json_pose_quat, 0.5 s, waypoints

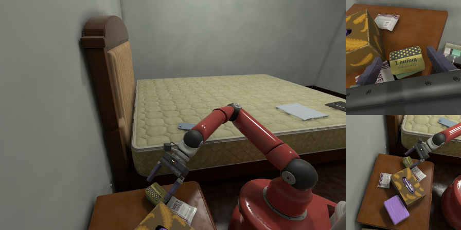R 484 357 545, 19 81 -56, 97 -23 -1, 95. Camera 222 645 1047, 50 -73 -46, -82 -57 0
{"arm": {"position": [0.484, 0.357, 0.545], "rotation": [0.293, -0.694, -0.547, -0.364], "gripper": 0.095}}

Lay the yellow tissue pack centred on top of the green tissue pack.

{"arm": {"position": [0.471, 0.292, 0.609], "rotation": [0.291, -0.692, -0.552, -0.363], "gripper": 0.110}}
